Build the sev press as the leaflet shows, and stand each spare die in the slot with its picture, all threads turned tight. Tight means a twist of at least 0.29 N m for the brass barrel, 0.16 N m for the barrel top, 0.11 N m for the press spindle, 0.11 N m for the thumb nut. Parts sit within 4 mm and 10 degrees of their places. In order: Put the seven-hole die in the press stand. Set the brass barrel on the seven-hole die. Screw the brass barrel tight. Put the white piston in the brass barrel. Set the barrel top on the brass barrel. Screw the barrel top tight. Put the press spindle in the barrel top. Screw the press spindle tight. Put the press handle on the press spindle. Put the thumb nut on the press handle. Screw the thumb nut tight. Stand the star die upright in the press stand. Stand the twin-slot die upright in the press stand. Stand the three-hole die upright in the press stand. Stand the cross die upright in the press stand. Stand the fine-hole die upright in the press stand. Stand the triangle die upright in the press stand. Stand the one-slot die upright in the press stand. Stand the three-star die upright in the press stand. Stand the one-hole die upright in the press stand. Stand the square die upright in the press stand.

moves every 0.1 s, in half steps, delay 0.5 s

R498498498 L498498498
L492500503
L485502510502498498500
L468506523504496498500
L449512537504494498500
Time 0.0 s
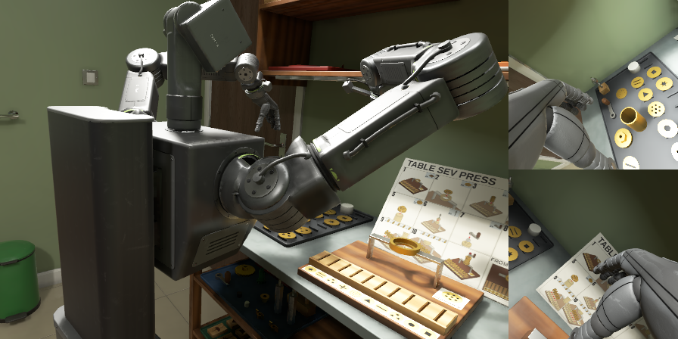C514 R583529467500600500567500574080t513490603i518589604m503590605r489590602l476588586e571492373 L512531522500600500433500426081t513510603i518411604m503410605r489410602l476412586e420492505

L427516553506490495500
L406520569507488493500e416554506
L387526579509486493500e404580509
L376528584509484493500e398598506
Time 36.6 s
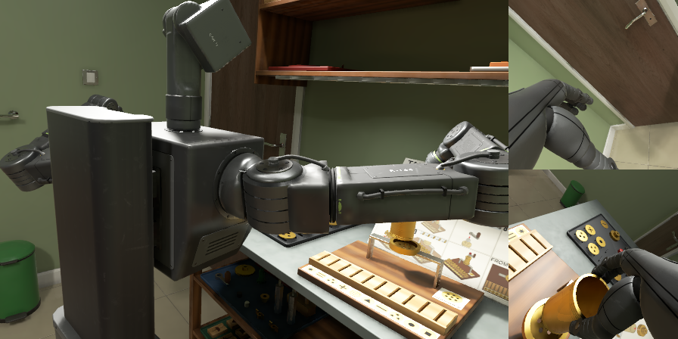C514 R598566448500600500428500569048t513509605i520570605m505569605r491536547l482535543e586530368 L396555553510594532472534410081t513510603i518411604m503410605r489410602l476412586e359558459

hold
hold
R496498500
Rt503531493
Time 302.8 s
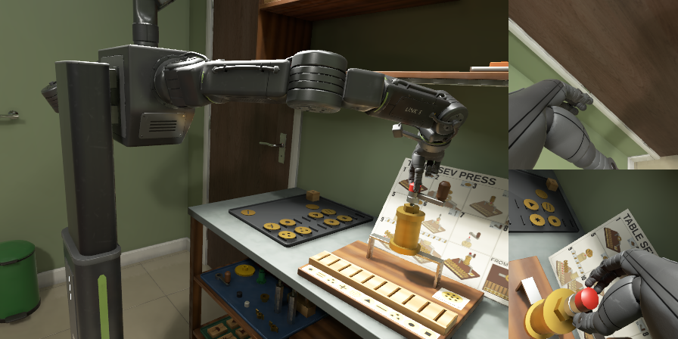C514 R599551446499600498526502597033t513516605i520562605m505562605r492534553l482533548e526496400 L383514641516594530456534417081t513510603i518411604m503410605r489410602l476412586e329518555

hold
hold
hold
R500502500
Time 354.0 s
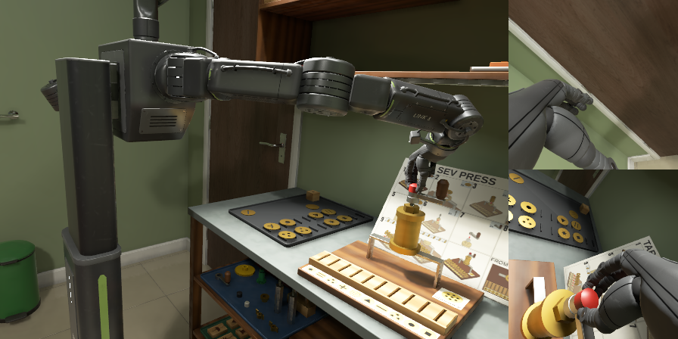C514 R600552447500600500503500600016t512524604i520553605m505552605r492533553l483533547e531498408 L383514641516594530456534417081t513510603i518411604m503410605r489410602l476412586e329516554

Rt515531487
hold
Rt515531486r499501499l500501499
hold
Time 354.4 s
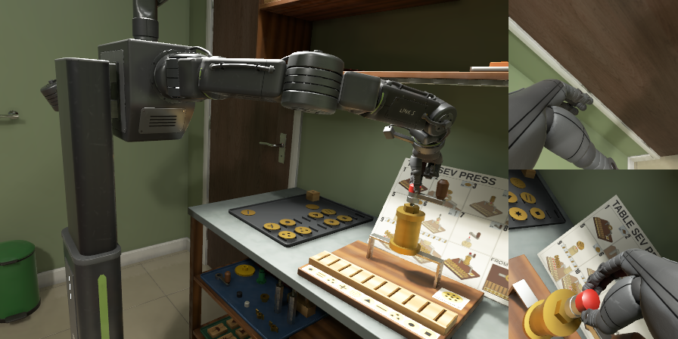C514 R599552447499600498556502583016t506524603i520552605m507554605r492533551l482533545e523497396 L383514641516594530457534417081t513510603i518411604m503410605r489410602l476412586e329516554

Rt513529487i496485494m502486493
R498496500500502500500t507515496i498493498m501493498
Rt499500500i500499500m499500500r501499501l500499501
Rt499499500i500501500m499501500
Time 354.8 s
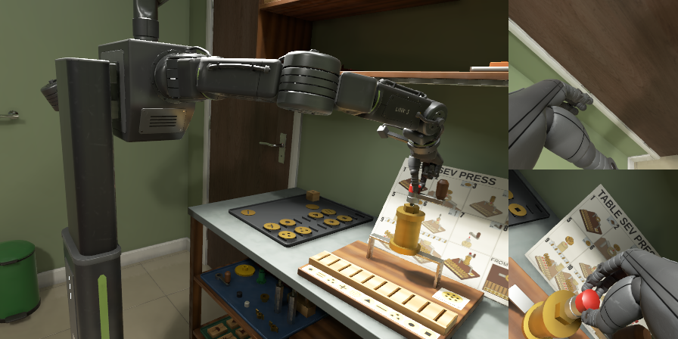C514 R600552447500600500564500577015t507524604i521552605m503553605r492533549l482534544e521497394 L383514641516594530456534417081t513510603i518411604m503410605r489410602l476412586e329516554

Rt500499500i500502500m499502500
R496498498498476500500t501499500i500502500m500502500
R496500498498438500500t501498500i500503500m500503500
R498500498500404500500t504493500i499507500m501507500r499500503l500500501
R498500500502386500500t504495500m502507500e558500583 Le498500500
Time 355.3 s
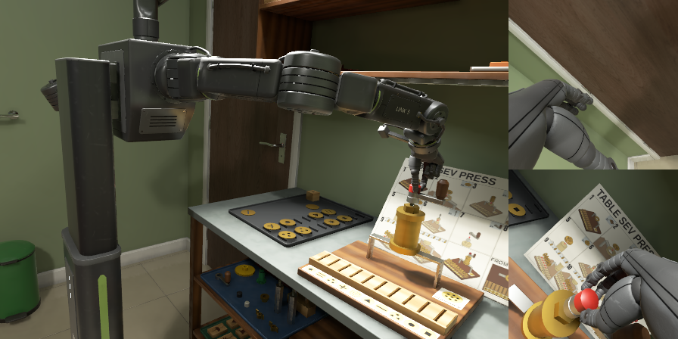C514 R600552447500600500565500576017t507523604i522553606m502553605r492534548l482534543e521497394 L383514641516594530456534417081t513510603i518411604m503410605r489410602l476412586e329516554

R498496504504404500500t504497500i499504500m502504500l500499504
R498494504504440498500m502501500r500501503
R498494500r500501503
Rr500501503
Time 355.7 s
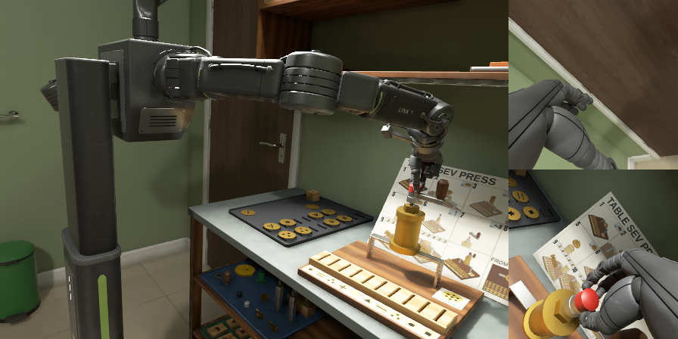C514 R599552446499600498549502587023t507521604i522556606m502557605r492533549l482534544e523497396 L383514641516594530456534417081t513510603i518411604m503410605r489410602l476412586e329516554

Ri499500500r500500502l501500501
Rl501500501
Rl500500501
Rt501500501i500498500m500499500l500500502
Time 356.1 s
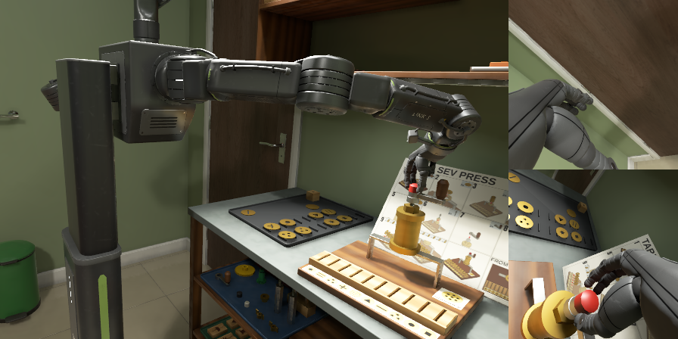C514 R600552447500600500502500600032t512516604i521561606m505562605r492534553l482533547e530497407 L383515641516594530456534417081t513510603i518411604m503410605r489410602l476412586e329516554

Rt501504501i500494500m500495500
Rt501505500i500494500m500495500
Rt500506500i500494500m500495500
Rt500506500i500494500m500495500
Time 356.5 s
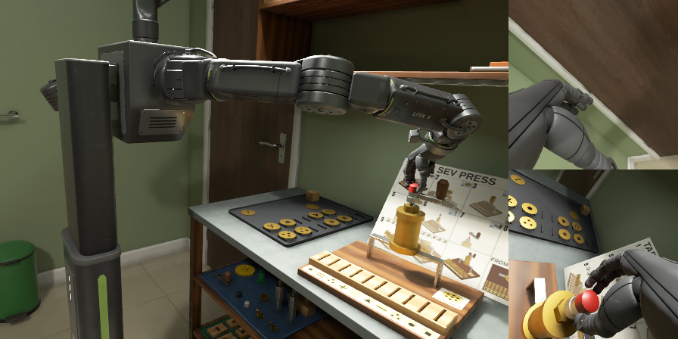C514 R599552447500600500500500600032t512516604i520561606m505562605r492534555l482533549e531497408 L383514641516594530456534417081t513510603i518411604m503410605r489410602l476412586e329516554

Rt500505500i500494500m500495500
Rt500502499i500497499m500499499
Rt501515496i499492497m500494497r500500499l500500499
Rt503527490i498487495m500489495r500500497l501500498
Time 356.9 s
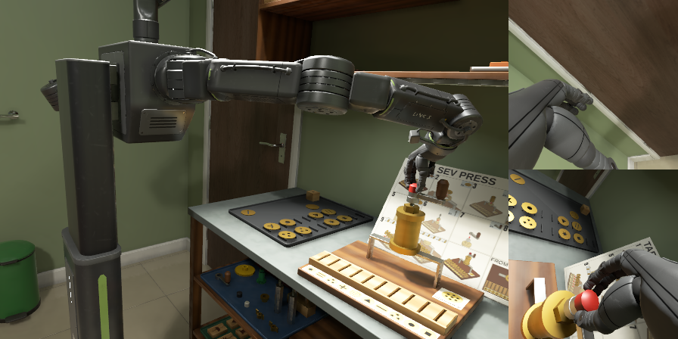C514 R599552447500600500501500600024t513520605i520556606m505557605r492534555l482533550e531497408 L383514641516594530456534417081t513510603i518411604m503410605r489410602l476412586e329516554

Rt504533485i497484493m499485493
Rt503531486l501500498
R500498500498524500500t503531486i497483493m499484493r500500498l500500498
R500498500498562500500r500500498
R500498500498596500500r500500498l500500498
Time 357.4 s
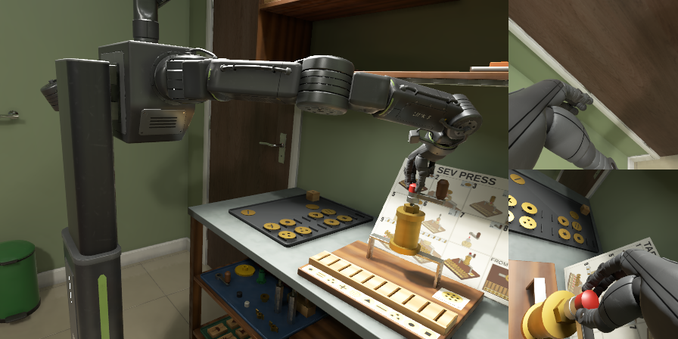C514 R599552447500600500501500600018t513523605i520552606m505554605r492534555l482533550e531497408 L383514641516594530456534417081t513510603i518411604m503410605r489410602l476412586e329516554

R500498500500614500500t504527489i496486495m500486494r500500498
R502498500502596498500t507524491i496488496m500487495r500500498l501501498
R504498500504560498500t511526489i496487495m499484493r500500498
Rt514529487i497486494m499482492r500501498l500500498
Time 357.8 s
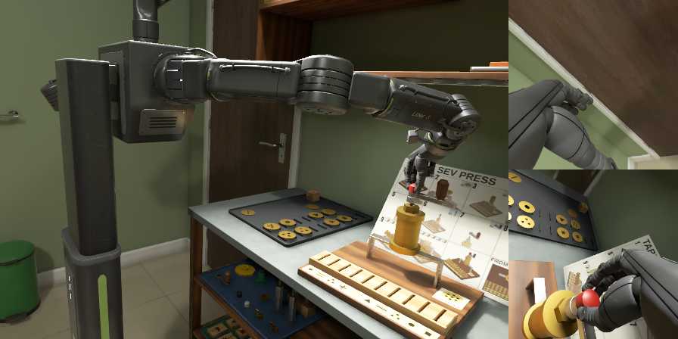C514 R599552447500600499507501600016t512524604i521552605m505554605r492534552l482533547e531497407 L383514641516594530456534417081t513510603i518411604m503410605r489410602l476412586e329516554

Rt515531486i497486494l500500498
Rt516531486
Rt517531485r500501499l500501499
Rt513523492i496490496m500487495
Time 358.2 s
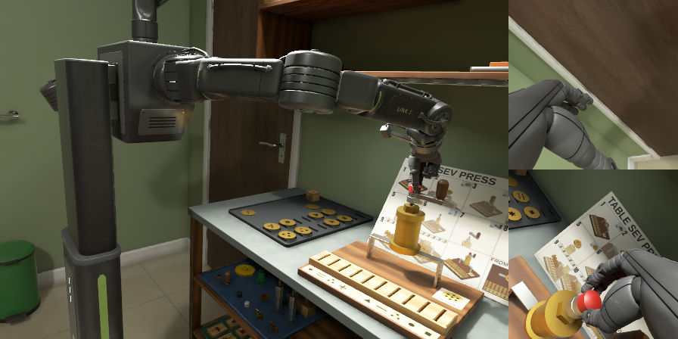C514 R599552447499600499559502580015t505525604i521550605m505555605r492533550l483534545e523497396 L382515641516594530457534417081t513510603i518411604m503410605r489410602l476412586e329516554

Rt503507499i498497499m500496499
Rt499499500i500501500m500501500r500499501l500499501
Rt500499500i500501500
R504496498t501499500i500502500m500502500
R502490498t501499500i500502500m500502500
R500480498t502495500i500508500m500506500r500500501l500500501
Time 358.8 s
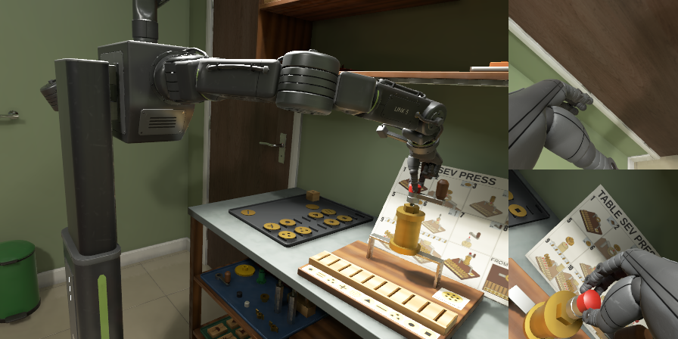C514 R599552447499600500564500576014t505525604i522549605m505555605r492535547l482534543e521497394 L383514641516594530456534417081t513510603i518411604m503410605r489410602l476412586e329516554

R498466498t506490500i500514500m500510500r500499502
R498458500t507492500i498512500m500507500r500500504l500500503
R498460500t505496501i498506500m500503500
R498468500i498501500r500500502
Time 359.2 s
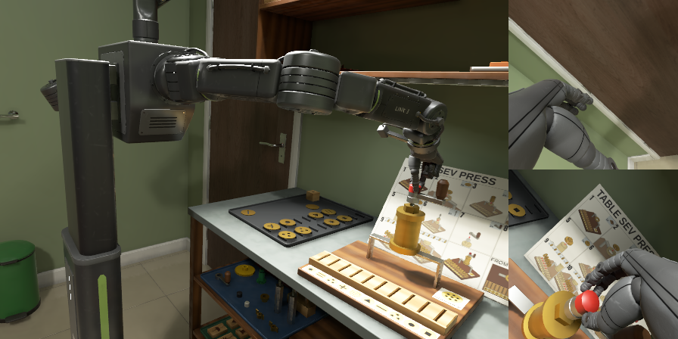C514 R600552447499600500565500576020t504522604i523552605m505557606r492534548l482533544e521497394 L383514641516594530456534417081t513510603i518411604m503410605r489410602l476412586e329516554

Rt501501500r500500502l500500501
Rt501501500r500500503l501500503
hold
R498498498
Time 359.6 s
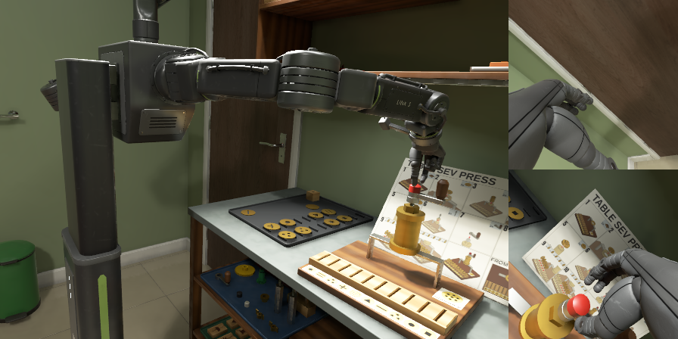C514 R600547447500600500565500576039t510513604i522565605m505565606r492533551l482533546e521497394 L383514641516594530456534417081t513510603i518411604m503410605r489410602l476412586e329516554

hold
hold
hold
hold
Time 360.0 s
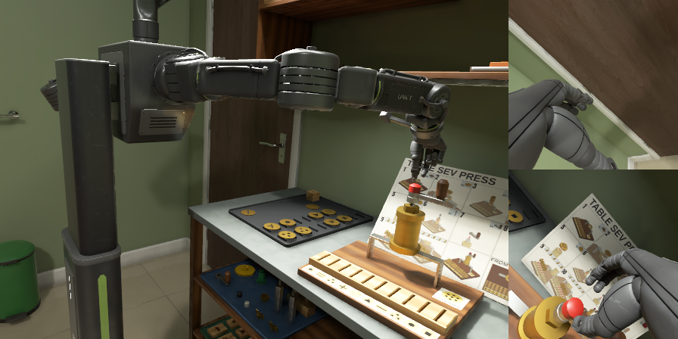C514 R600544447499600500565501576039t512514605i520565605m505565606r492534554l482533548e521496394 L383514641516594530456534417081t513510603i518411604m503410605r489410602l476412586e329516554

Rt500497500i499504501m500495498
Rt500489501i497512501m499484488
Rt500481500i495519500m499475473
Rt501480498i495519497m500480466
Rt500486497i495512497m501489474
Rt500493498
Rm501498494
Rm500499495
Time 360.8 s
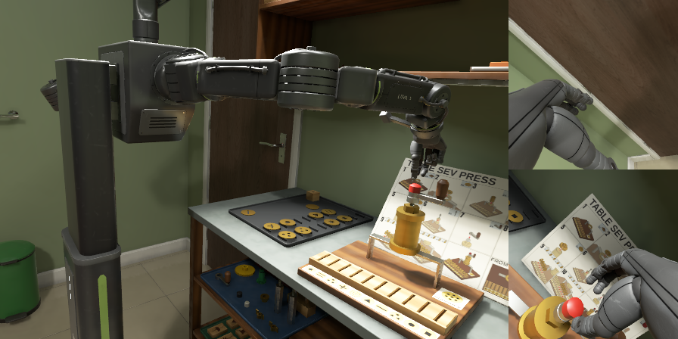C514 R600544447499600500565501576041t512510605i519570606m505558602r492534555l482533550e521496394 L383514641516594530456534417081t513510603i518411604m503410605r489410602l476412586e329516554

hold
R498500502500500498500t500508502i500497501m500500498
R495504511498496496500t500510502i500492502
R488510525495492494500i500489501
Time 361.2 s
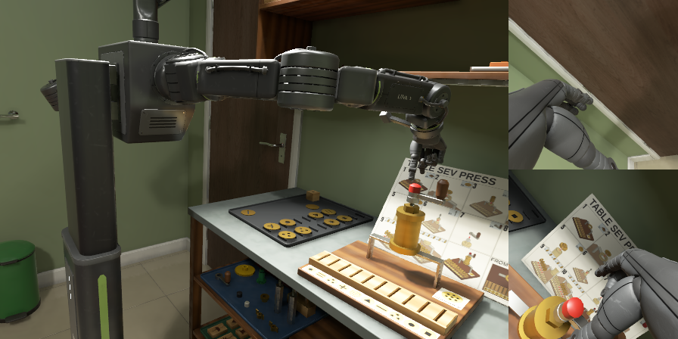C514 R600544447499600500565501576059t512491603i513588604m505537567r492534555l482533550e521496394 L383514641516594530456534417081t513510603i518411604m503410605r489410602l476412586e329516554

R481522548493486491500t500505500i500494500
R473536571490478485500t500503500i500496500
R463552596488470479500t500503500i500498500
R457564615485464473500t500503500i500494500e525498532
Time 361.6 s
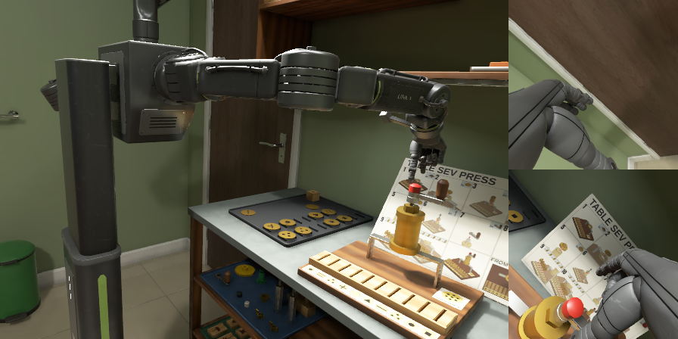C514 R600544447500600500565501576059t512491603i513589604m505536563r492534555l482533550e521496394 L383514641516594530456534417081t513510603i518411604m503410605r489410602l476412586e329516554

R452572623485462471500t501511500i501486500m500500498r500500498l500500499e532498543
R452578627487460469500t501500500i500498500m500501500r499500500l500499500e539500552
R450584625489460469500t500498500i500505500m500500501e542510562
R452584623491458467500m500500501r500500501l500500501e539516569
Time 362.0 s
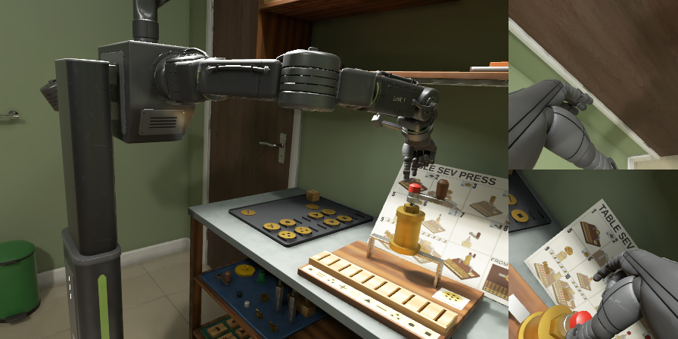C514 R598547453505600496560500580044t512500605i513579605m505536562r492534555l482533550e522496395 L383514641516594530456534417081t513510603i518411604m503410605r489410602l476412586e329516554

R451586621493458467500
R451586621495458466500i500501500
R451588621497460466500
R451590619497460466500
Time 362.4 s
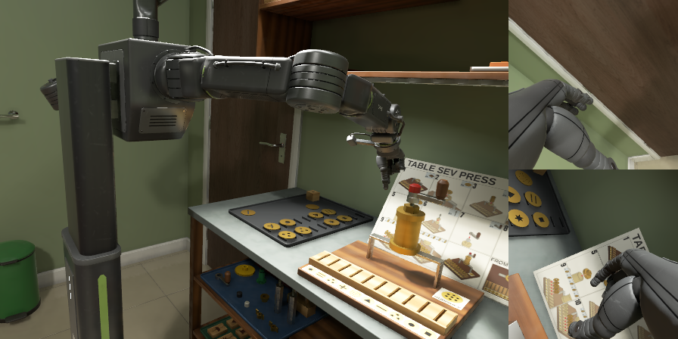C514 R591559473522597490542500591033t513507605i513569605m505537561r492534554l482533549e527496401 L383514641516594530456534417081t513510603i518411604m503410605r489410602l476412586e329515554

R453592615501460466500
R454592611501460466500
R461586598503464468500
R468578583503470472500
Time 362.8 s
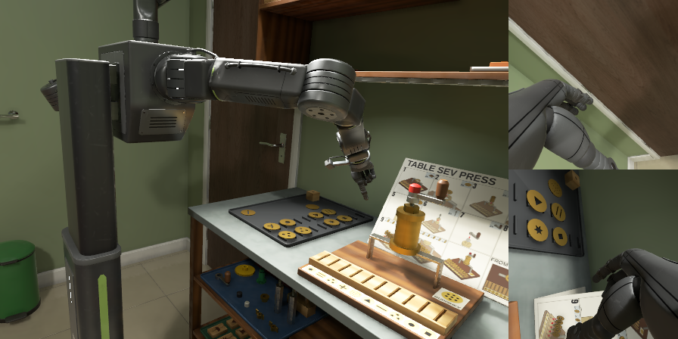C514 R584573494542590492519500598041t513503605i513576605m505537563r492534555l482533550e534500414 L383515641516594530456534417081t513510603i518411604m503410605r489410602l476412586e329516554

R478560560504478480500
R486542540503484486500
R494522519
hold
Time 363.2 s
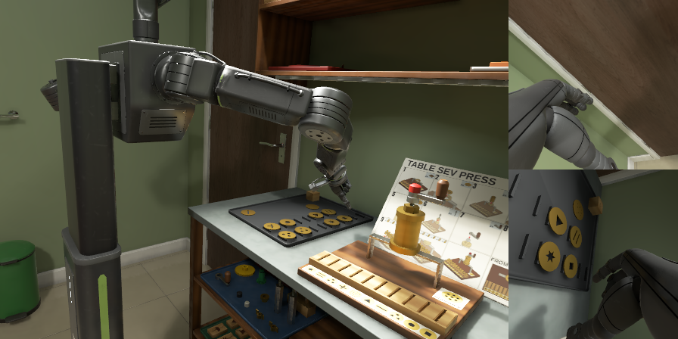C514 R577588514559581503495500600041t513503605i513576605m505537562r492534555l482533550e536514427 L383515641516594530456534417081t513510603i518411604m503410605r489410602l476412586e329516554

hold
R500500498
hold
hold
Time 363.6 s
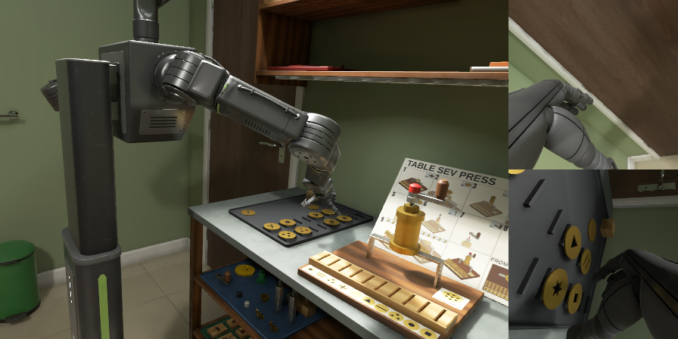C514 R573599527568572514480500598041t513503605i513576605m505537562r492534555l482533550e534527436 L383515641516594530456534417081t513510603i518411604m503410605r489410602l476412586e329516554

R500504498
R500512498
R502526498
R502538498
R500544496502500500500
